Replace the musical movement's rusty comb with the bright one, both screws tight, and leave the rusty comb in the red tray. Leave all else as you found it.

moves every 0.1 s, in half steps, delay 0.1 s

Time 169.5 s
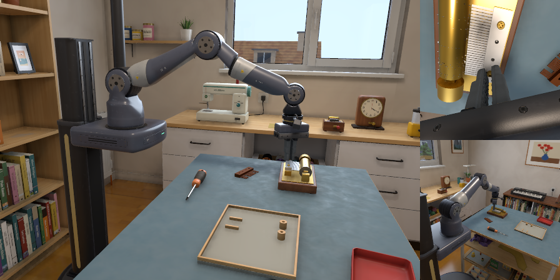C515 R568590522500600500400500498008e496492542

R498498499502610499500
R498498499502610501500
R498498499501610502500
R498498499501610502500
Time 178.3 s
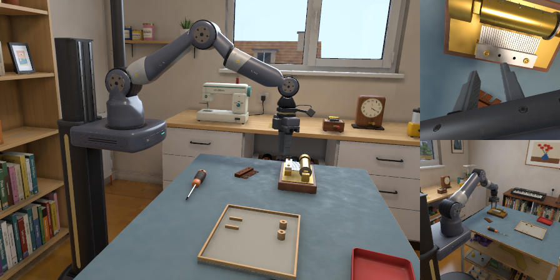C515 R560584521498599490542491410040e490480545

R438502494481404522500
R438502494482404526500
R440502493481406530500
R440504493482406534500
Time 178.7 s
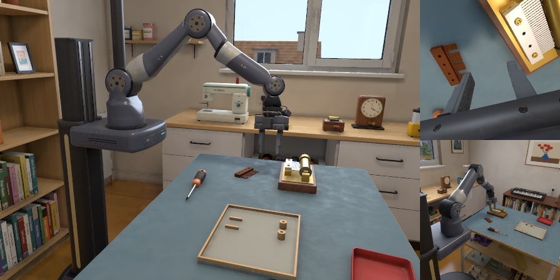C515 R547584519495596473593494463050e486472549

R438504494486408539500
R438502494487412543500
R439504496485412545500
R441504495486414547500
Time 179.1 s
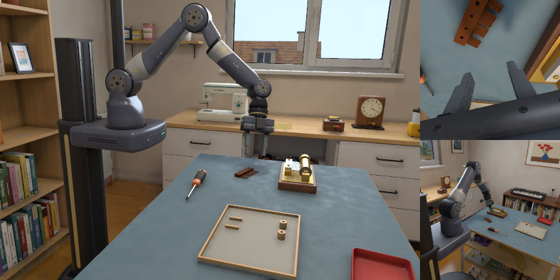C515 R534585518491590457592523530050e483468553

R440504493487416553500
R440504493490418556500
R438504494489420561500
R438504494490424563500
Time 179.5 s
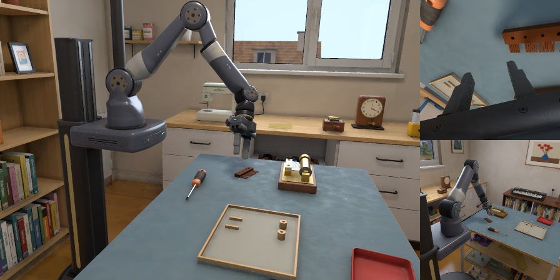C515 R521586517489581443540556572050e483467556

R439506496490426565500
R439506496491428569500
R441506495493432572500
R441508495493434574500
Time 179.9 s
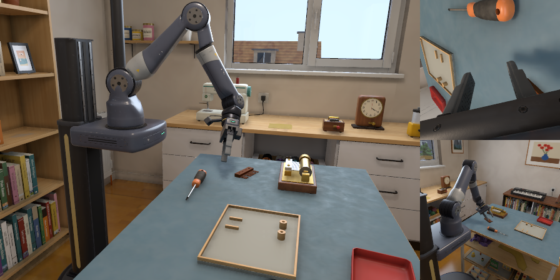C515 R508588516486570430466563570050e484469559

R439510496492436579500
R441510495494442578500
R445512496495450574500
R456510497496460561500
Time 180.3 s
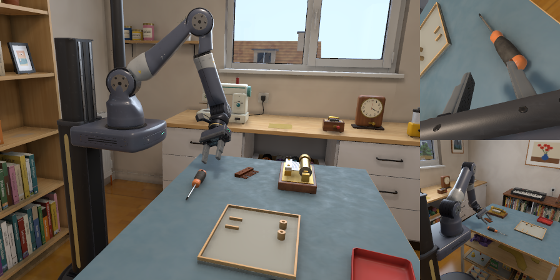C515 R495590515484557420411527537050e489474563

R468508498496472547500
R481504497497484528500
R491500498
R496500499501500502500
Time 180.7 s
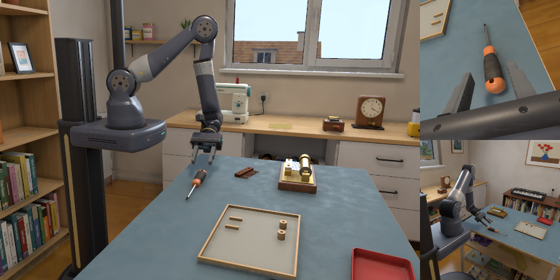C515 R490591515483550415402500519050e491478564

hold
hold
R498514492499502498494
R498530484
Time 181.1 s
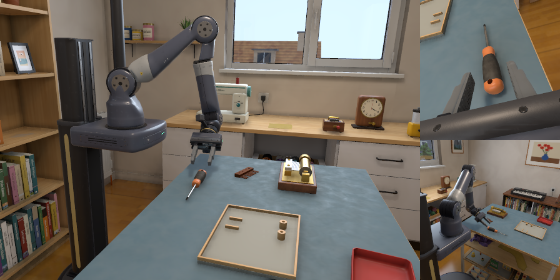C515 R490592514483550415402500520050e492479564

R499536480
R499534480
R498526484
R496520486500502500500
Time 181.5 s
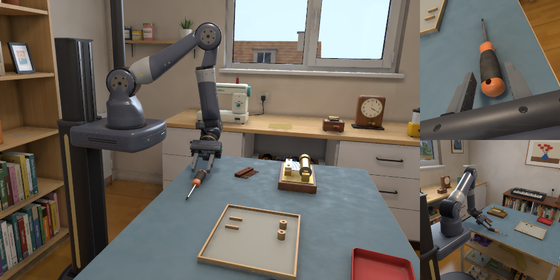C515 R489599510482550415402500520044e496486560

R496516486
R497514488
hold
R498502499
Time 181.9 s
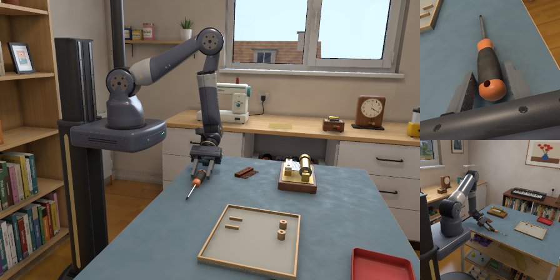C515 R489603508482550415402500521044e497489558

hold
R498500499500500500460
R498498499500500500460
R498498501502500499460
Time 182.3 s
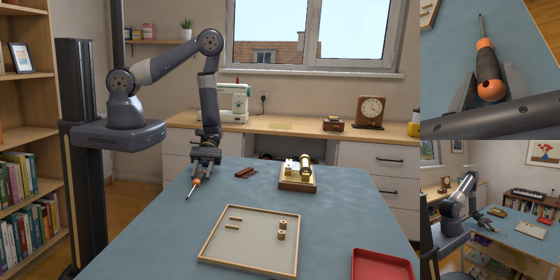C515 R489603508482550415402500521033e497489558

hold
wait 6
R500500500
hold
hold
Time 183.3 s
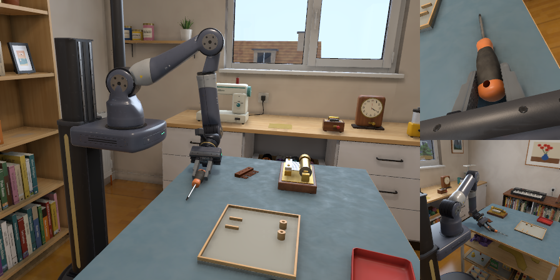C515 R489603508481550415402500521032e497489558

R498486499498502494505
R498470499498506486500
R495458495497516466500
R493454489495528443500
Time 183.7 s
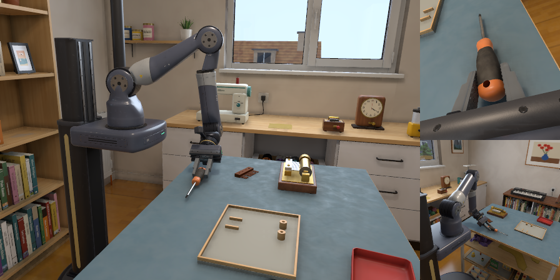C515 R489599508483551416403508525033e494483557

R490454486494538425500
R488452487493546413500
R488450485494550408500
R490448484496552408500
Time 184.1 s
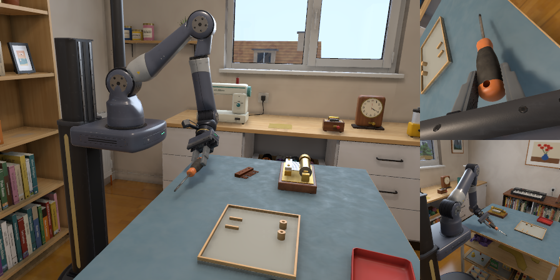C515 R487589505489556418436559549033e485470554

R490448484500554409500
R490448486501556411500
R490444486503556412500
R488442485505558412500
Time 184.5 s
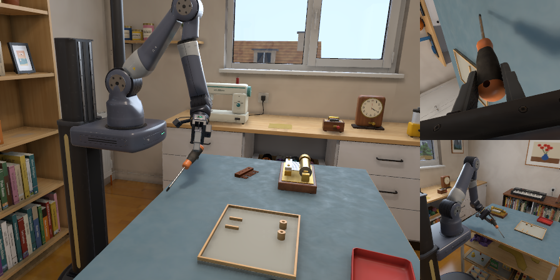C515 R485578502497562422510578562033e470456551

R488446485506560414500
R490452486508560415500
R490464486509558419500
R491478488511554425500
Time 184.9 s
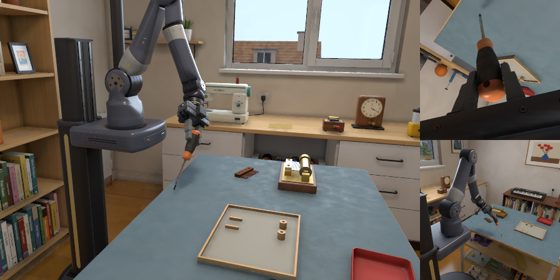C515 R483567499505567426578544545033e454446550

R492498494512546437500
R491516505515540448500
R493528527517524473500
R492534548519508493500
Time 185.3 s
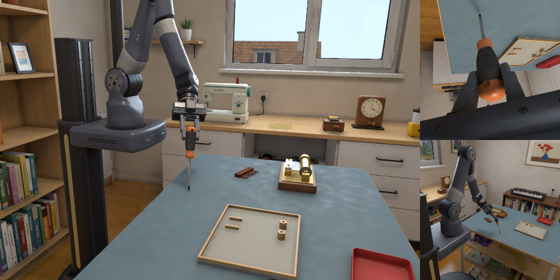C515 R481567499510571430599502516033e452445550

R492536548519500501505
R495530535515500502500
R497516519509500502500
R498506507504500501505
